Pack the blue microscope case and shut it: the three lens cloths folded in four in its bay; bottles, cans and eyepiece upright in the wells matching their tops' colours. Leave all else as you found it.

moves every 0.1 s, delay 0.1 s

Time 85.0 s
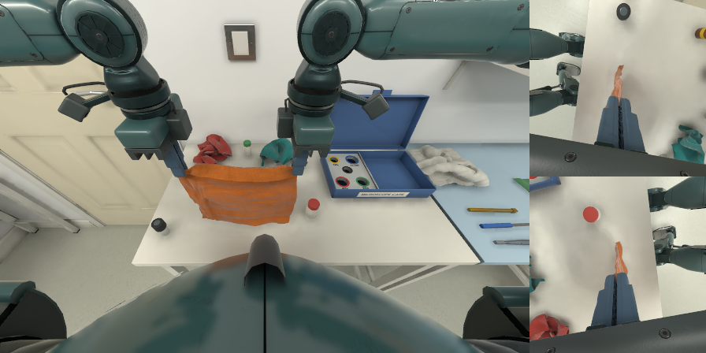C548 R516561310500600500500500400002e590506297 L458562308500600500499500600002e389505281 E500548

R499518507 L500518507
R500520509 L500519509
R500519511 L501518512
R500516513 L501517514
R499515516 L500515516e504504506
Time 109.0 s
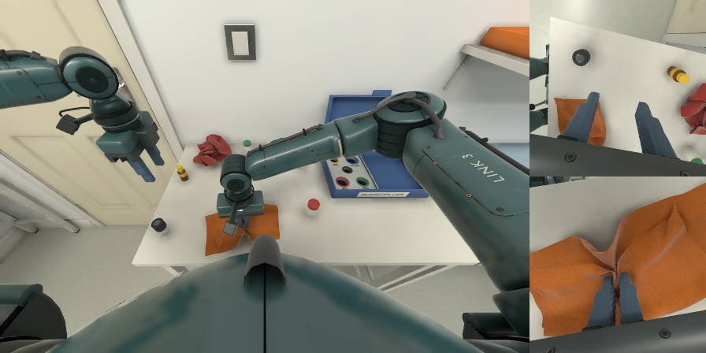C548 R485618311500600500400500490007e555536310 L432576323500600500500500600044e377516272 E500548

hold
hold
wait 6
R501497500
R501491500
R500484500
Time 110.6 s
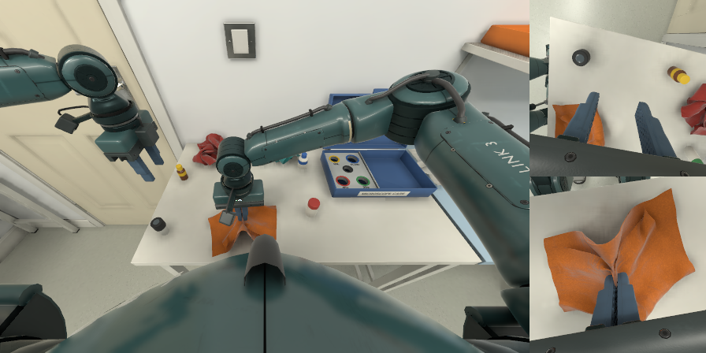C548 R485605310500600500400500490002e557527310 L432576323500600500500500600044e378515272 E500548

R501478500
R501477501
R502478503500501500500
R504479505500502500500
R507480507500502500500
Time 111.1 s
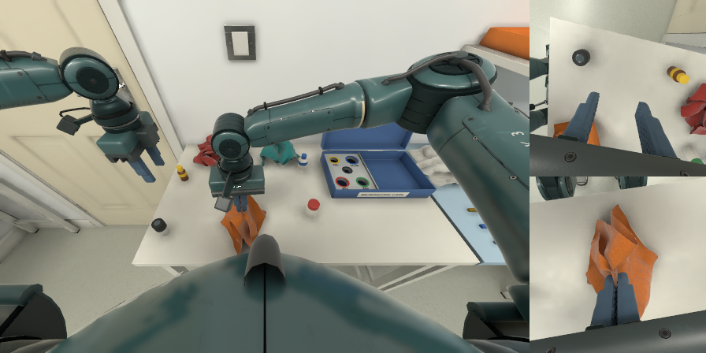C548 R486593311500600500400500492002e560522309 L432576323500600500500500600044e377516272 E500548

R509481509500503500500
R509481510500503500500
R509482510500503500500e508489497
R509483509500503500500e509487496
R507485507500503500500e507491497
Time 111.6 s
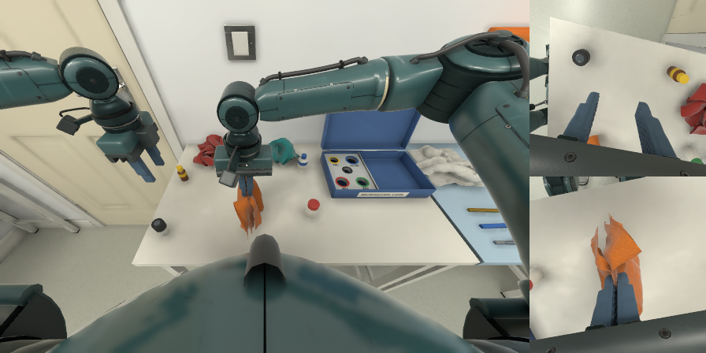C548 R491583316500600500400500496002e565516308 L432576323500600500500500600044e377516272 E500548

R505489506500503500500
R504493504
R502497502
hold
R500500500
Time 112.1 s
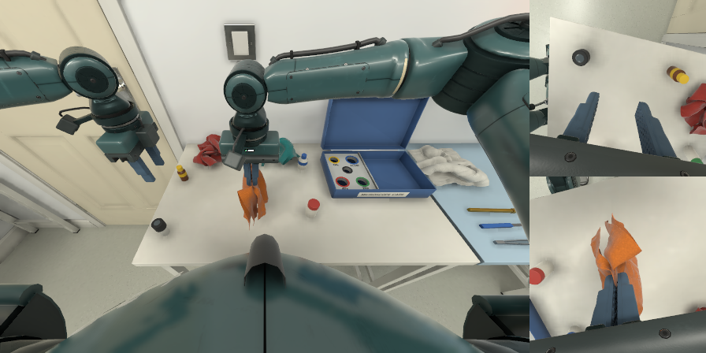C548 R493579318500600500400500500002e567515307 L432576323500600500500500600044e377516272 E500548

hold
hold
hold
hold
hold
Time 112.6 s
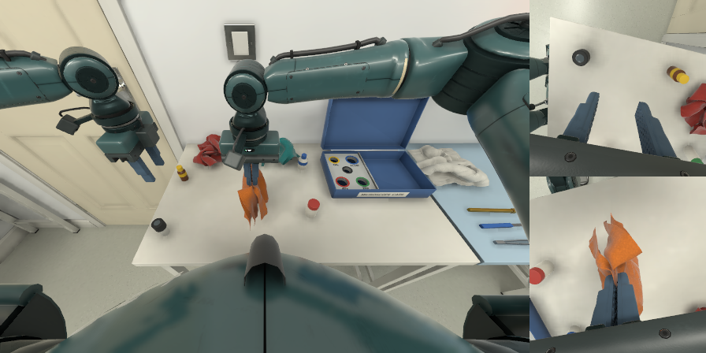C548 R493579318500600500400500500002e567515307 L432576323500600500500500600044e377516272 E500548

hold
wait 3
R504497504
R509494510
R514491516
R518489519
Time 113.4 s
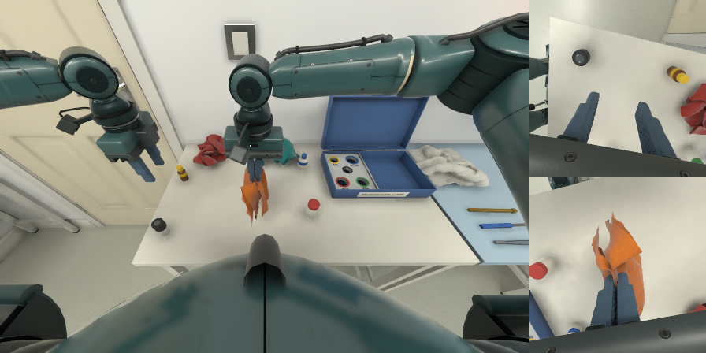C548 R496577322500600500400500500002e570515306 L432576323500600500500500600044e377516272 E500548

R520488521
R520488522
R521490521
R521492521
R522495521501500499500
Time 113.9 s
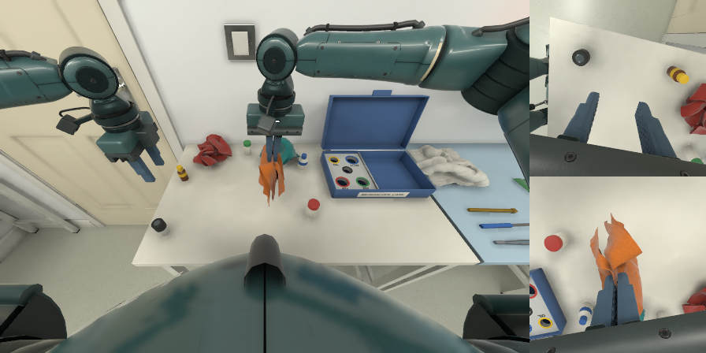C548 R507571333500600500400500500002e577514305 L432576323500600500500500600044e377516272 E500548

R523498521e511498496
R524500520
R524499521
R524500521
R524501520
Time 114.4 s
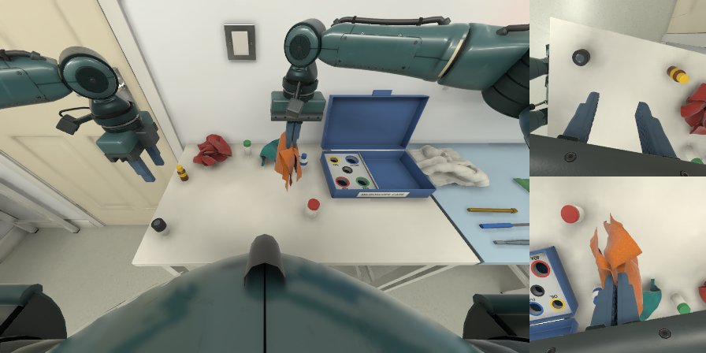C548 R520570344500600500400500500002e583515303 L432576323500600500500500600044e377516272 E500548

R521501518
R519500516
R514500512
R509500508
R505500504
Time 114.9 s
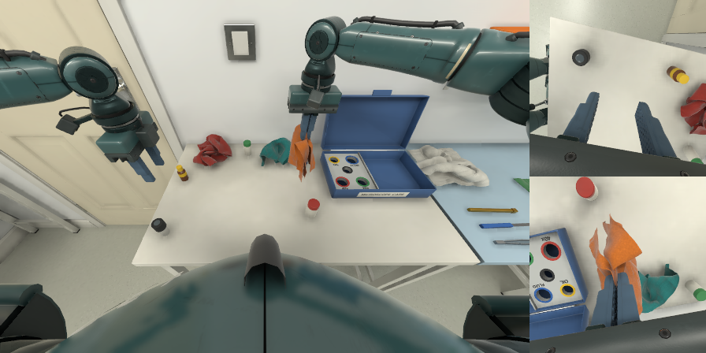C548 R529570351500600500400500499002e586517302 L432576323500600500500500600044e377516272 E500548

hold
hold
hold
hold
B500498500
B501493500
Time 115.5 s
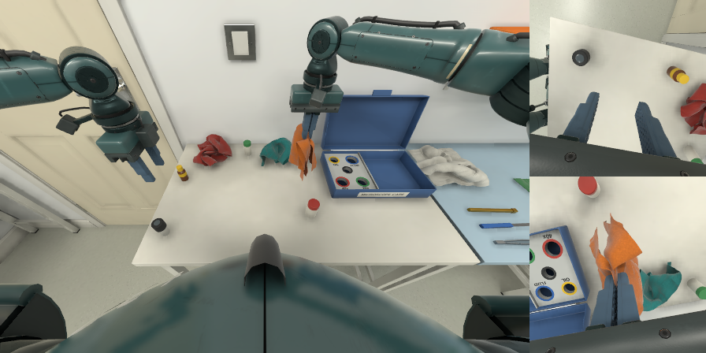C548 R530570351500600500400500500002e587517302 L432576323500600500500500600044e378516272 E500548

B502486500
B503480501
B503474501
B504470501
B505467500
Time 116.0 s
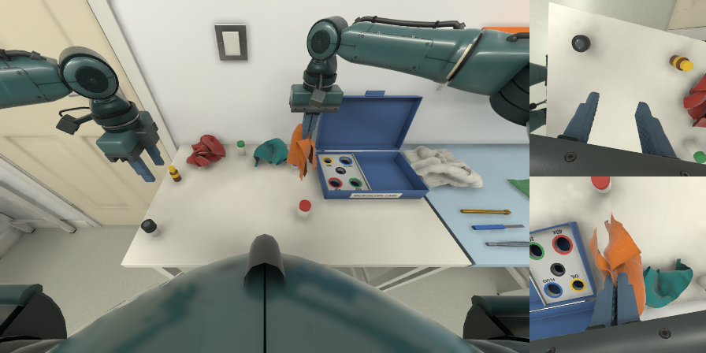C548 R530570351501600500400501500002e586517302 L432576323501600500500500600044e378516272 E500548

B505465501
B505465501
B505466501
B504469500
B504473501
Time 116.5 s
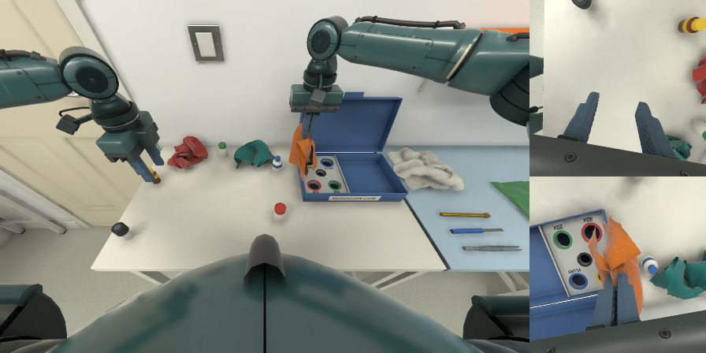C548 R530570351500600500400500500002e588517302 L432576323500600500500500600044e379516272 E500548

L500500500 B503477501
B502483500
B501489500
hold
hold
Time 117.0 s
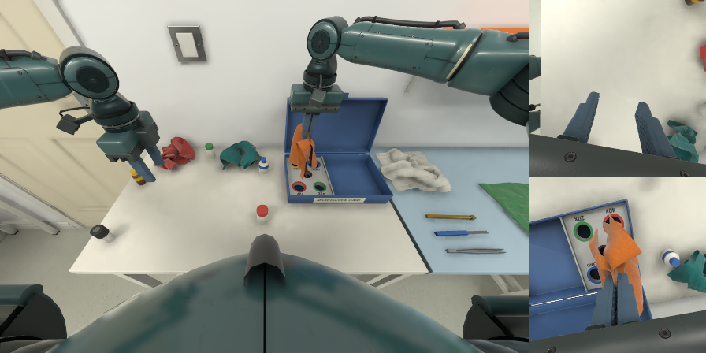C548 R530570351500600500400500500002e586517302 L432576323500600500500500600044e377516272 E500548

hold
hold
hold
hold
R504503500
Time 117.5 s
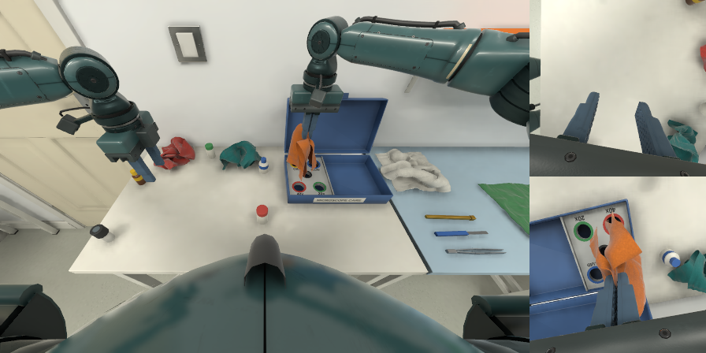C548 R530570351500600500400500500002e586517302 L432576323500600500500500600044e377516272 E500548

R508506501
R513509501
R516511502500501500500
R518512502500501501500
R517513501
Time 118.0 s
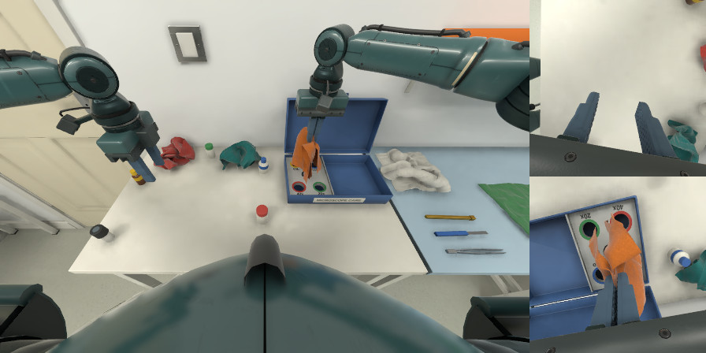C548 R536574352500600500400500500002e591520300 L432576323500600500500500600044e377516272 E500548

R517514500500500502500
R517514500500501503500
R517513501500501504500
R517513500500500504500
R517513500500500504500
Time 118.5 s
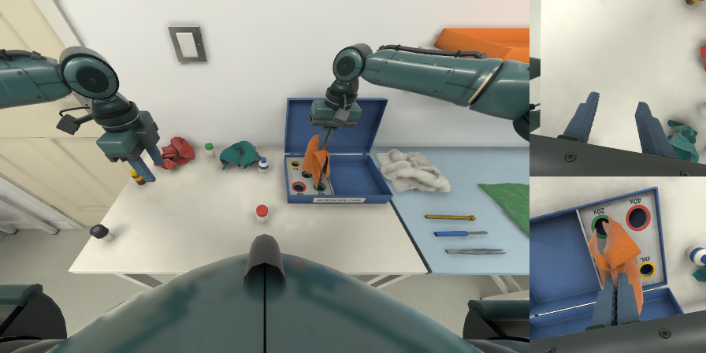C548 R545581352495600500400495501002e599525296 L432576323500600500500500600044e377516272 E500548

R516514500500500504500
R516514500500500505500e514505490
R517514500500500505500e513506491
R517513501501500505500
R517513501501500505500
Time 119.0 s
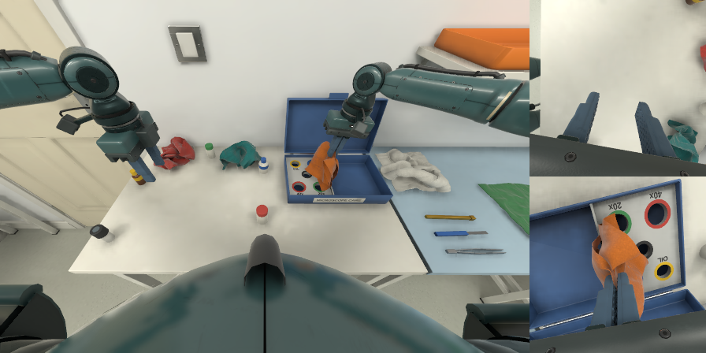C548 R554590352486599500401486500002e607530291 L432576323500600500500500600044e377516272 E500548

R518513500500500506500
R518513500500501507500
R518513500500501507500
R518512500500500507500
R518512500500500507500
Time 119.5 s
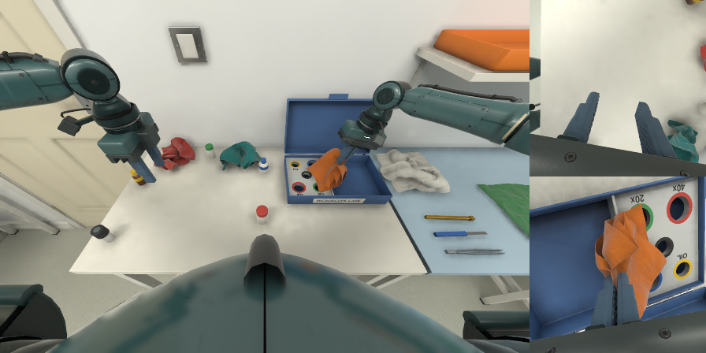C548 R563597352475597500403475501002e613535286 L432577323500600500500500600044e377516272 E500548

R518513500500500507500
R518512501500500507500
R518512501500500507500
R518513500500501507500
R517514500500501506500
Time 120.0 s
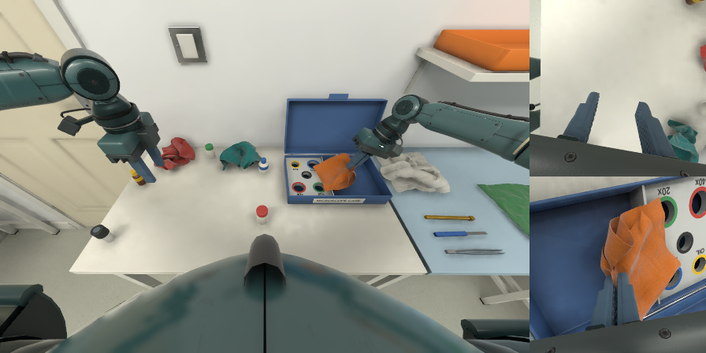C548 R574604352461592500408461501002e617540281 L432577323500600500500500600044e377516272 E500548

R517513500500500506500
R517513500501500506500
R516512500501500505500
R513511500500500504500
R509507500500500503500
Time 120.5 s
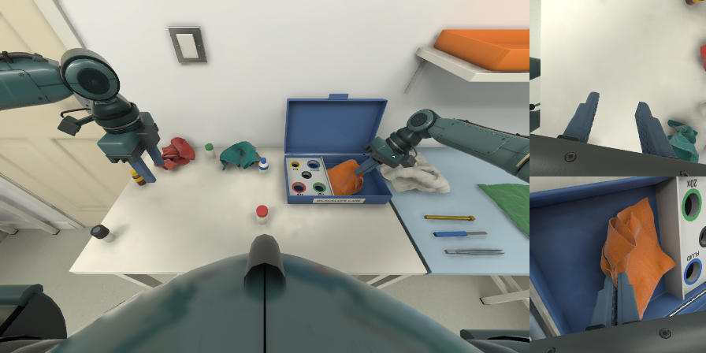C548 R583611352452588501412452500002e618545279 L432577323500600500500500600044e377516272 E500548

R507505500500500502500
hold
R501502500
hold
R500500500500500501500
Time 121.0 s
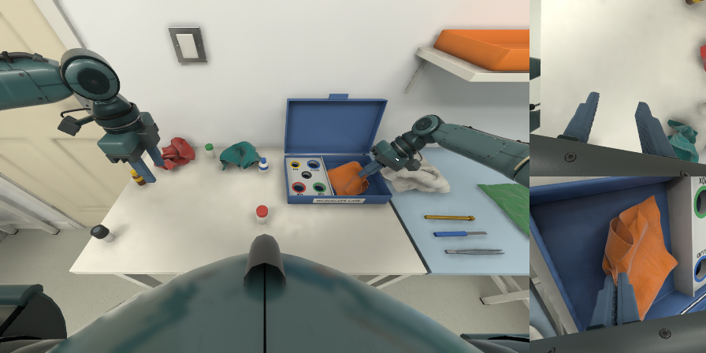C548 R584612352451587500413451500002e618546279 L432577323500600500500500600044e377516272 E500548

hold
hold
hold
hold
R502503500
R505505500e500498501
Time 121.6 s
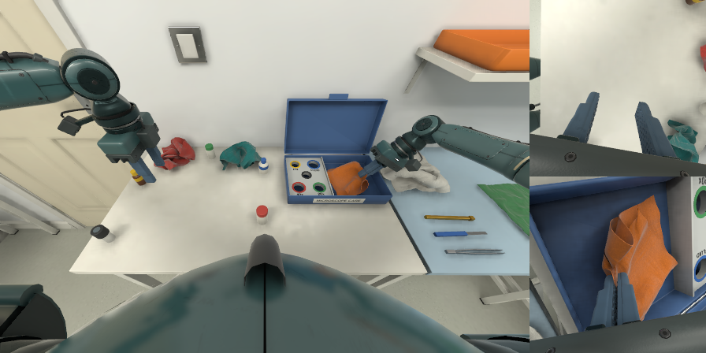C548 R585613352450587501413450500002e618546279 L432577323500600500500500600044e377516272 E500548

R505505501
R505504501500500500510
R502502500500500500507
R501500500500500500512
R500498500
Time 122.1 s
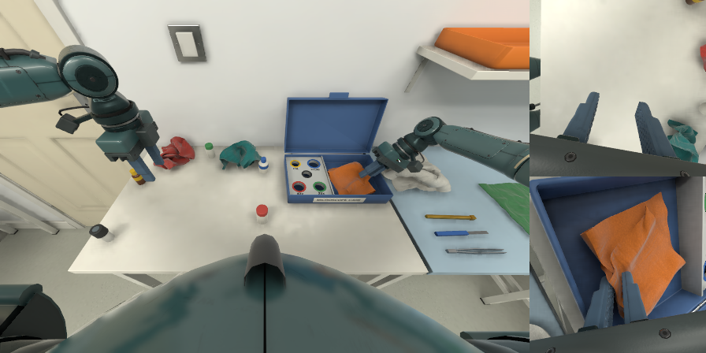C548 R587613352450586500414450500014e617545279 L432576323500600500500500600044e377516272 E500548

R500497500500500500512
R501496500
R503494500
R507491500
R512488500
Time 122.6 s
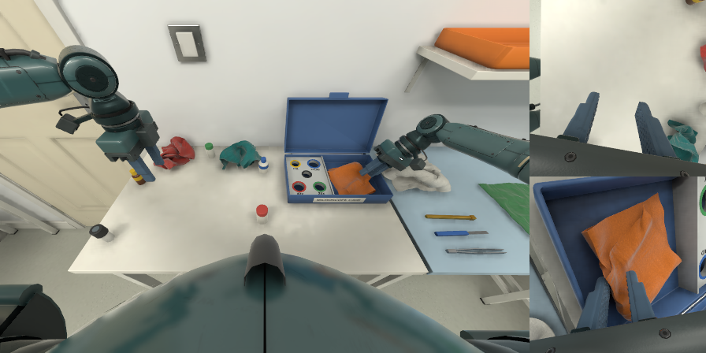C548 R588611352450586501414450500022e618544279 L432576323500600500500500600044e377516272 E500548

R514484500
R514481500500500499500
R510481501500500498500
R507481500500500496504
R504477498500500493500
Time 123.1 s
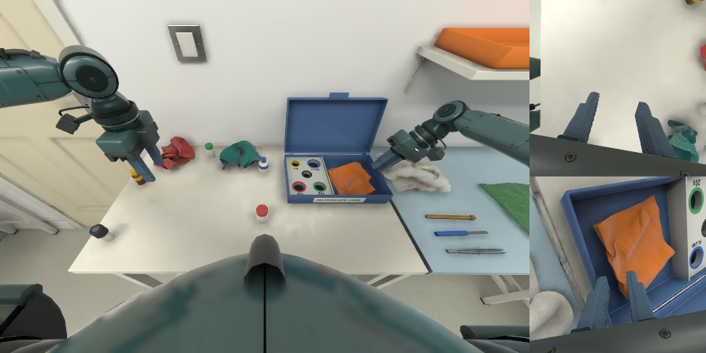C548 R594601352452588501412452500025e620541277 L432576323500600500500500600044e377516272 E500548

R500473494500500491504
R490474488499500491500
R481479483499500492500
R476481480500500492500e506486488
R472474481502499491505
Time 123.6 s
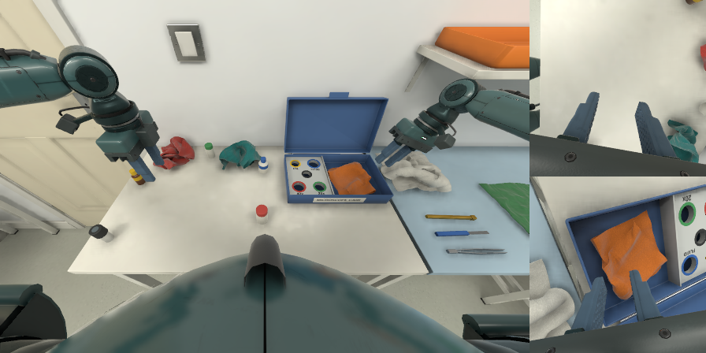C548 R588592344467594498406467503029e622534271 L432576322500600499500501600044e376516271 E500548

R468467482503498491500
R497496498500500499500
hold
R498497500501500500500
R499499501
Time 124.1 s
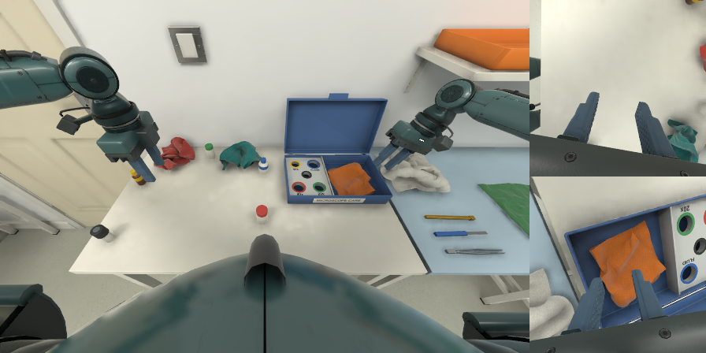C548 R588591343468595498405468502034e624534272 L432576323500600500500500600044e377516272 E500548

hold
R498500498500500499510
R493501495501500496500
R485503491501499492500
R476503487501499489500
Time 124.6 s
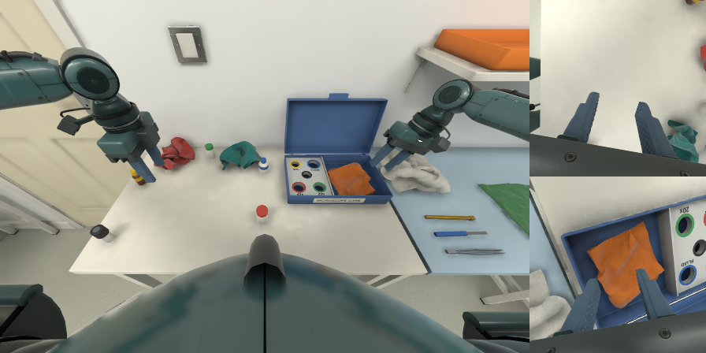C548 R585592342474597499403474502044e624534271 L432576323500600500500500600044e377516272 E500548

R469500488501499489500
R465496492501500491500
R462493496500500492500
R461491498499500493500e483490523
R461491498499499493500
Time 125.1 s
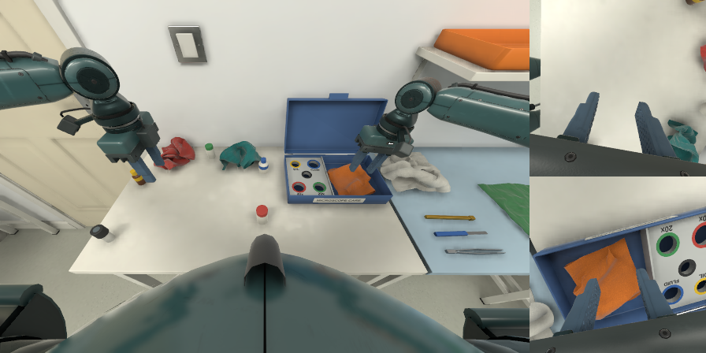C548 R566589338491600500400491501044e618530279 L432576323500600500500500600044e377516272 E500548

R462491498500499494500
R461492500500498495500
R461495503500495497500
R461496505500493498500
R461497506500491499500 L500500500
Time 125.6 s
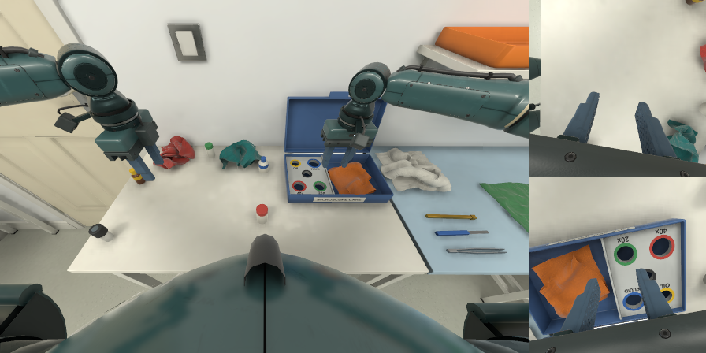C548 R544584339500600500400500493044e605526293 L432575323500600500500500600044e377516272 E500548

R461498507500490500500e470495521
R461498508500490501500
R461498508500491501500
R461499508500490500500
R461498508500490500500
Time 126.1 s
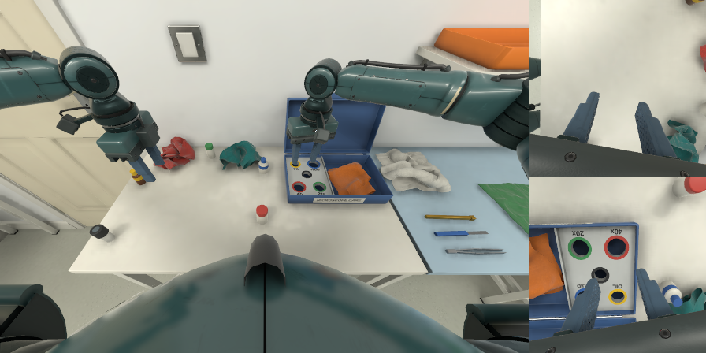C548 R525584343500600500403500476044e588526303 L432576323500600500500500600044e377516272 E500548

R461497507500490501500
R463498507501491501500
R467499507501492500500
R473499506500493500500e472497506
R480499504500495500500
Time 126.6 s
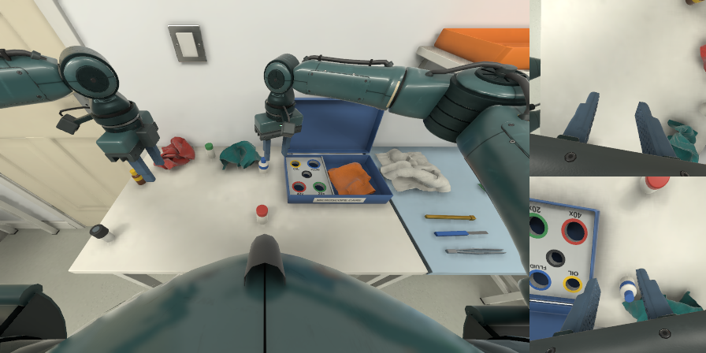C548 R506584347500600500408500461044e571527308 L432576323500600500500500600044e378516272 E500548

R488499502501497501500
R495499501
hold
R500500500500500500500
hold
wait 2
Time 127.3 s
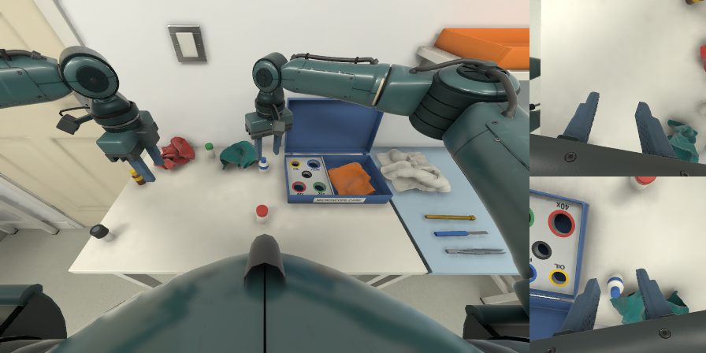C548 R503583348499600500409500458044e568526309 L432576323500600500500500600044e377516272 E500548

R501500501
hold
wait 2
R504499496500497500500 L502502503501497499500
R508497492500493500500 L505504507502494498497
R513494487500488500500 L509507511504490496500
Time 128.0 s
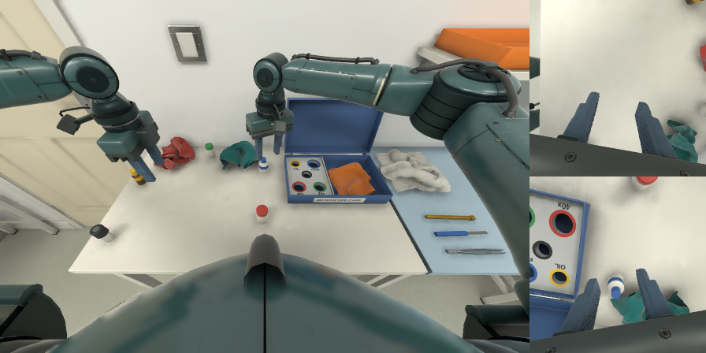C548 R504583347499600500410500456044e570526308 L433577324501600501497499600043e378516272 E500548

R516493484500485500500 L511509513505487495500
R517493483500484500500 L512510515505486495500
R518493482500484500500 L512509515505486495500
R518493482500485500500 L512509515506486494500
R518493482500485500500 L512510515506486494497
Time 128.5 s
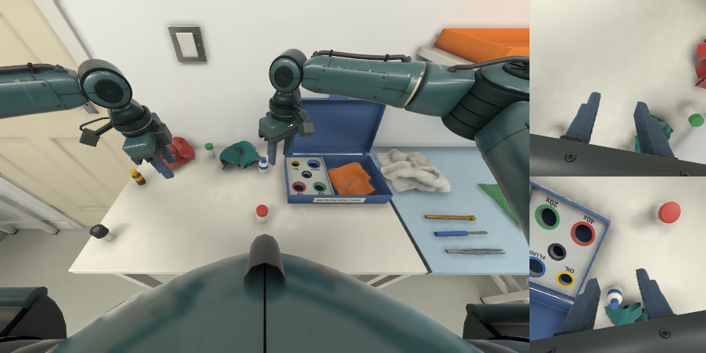C548 R513579338499600500426500433044e582525305 L439581331509599511473492596041e379518275 E500548

R518493483500484500500 L512510515506487495500
R518493483500484500500e520494490 L512510515505487495497e504500507
R518493483500484500500 L512510515505486494500
R517493482500484500500 L512509515506486494500
R516494484500486500500 L512509515506486495500
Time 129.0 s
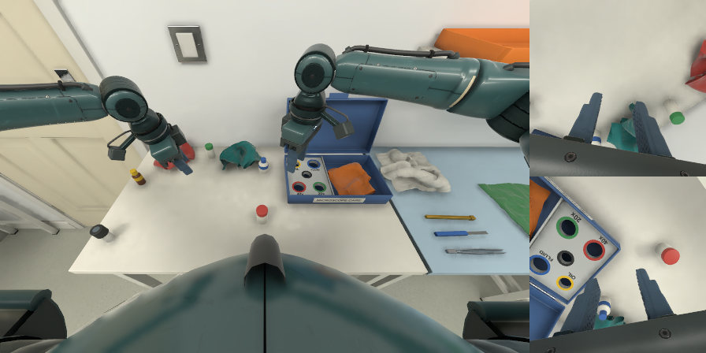C548 R522576329499600500449500414044e593523300 L445587339514596524448487584038e381520279 E500548

R514494487500488500500 L512510514505486495500
R510496490500491500500 L512510515505486494497
R507497493500494499500 L512510515505486494500
R504499496500497499500 L512509515505486495500
L512509515506486495500
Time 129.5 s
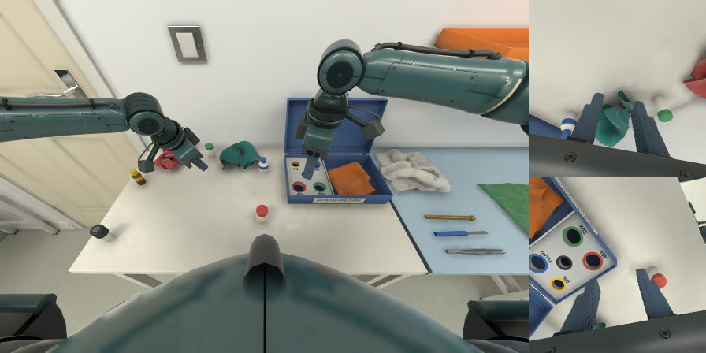C548 R528573323500600500465500406044e599523297 L452592347515592537427485567035e386523285 E500548

R500500500 L512509515506486494500e510504511
L511510515505486494497
L511511514505486495500
L511513514505487494500
L508517513505487493500
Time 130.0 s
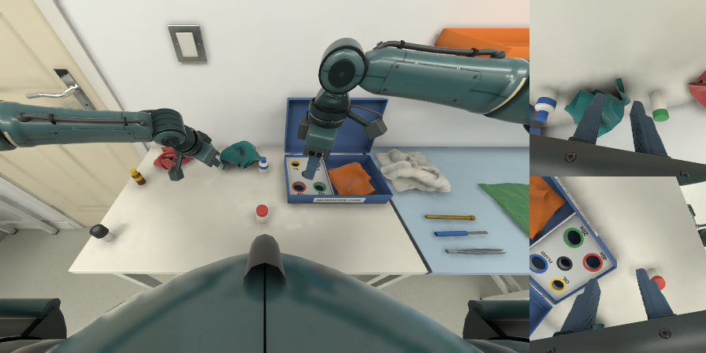C548 R528573323500600500465500406044e599523297 L458598355512586549411488544032e391527291 E500548

L506520511505488492500
L504521509504489491500
L503520507504490492500
L502515505503493494500
L501510504502496496500e503507502
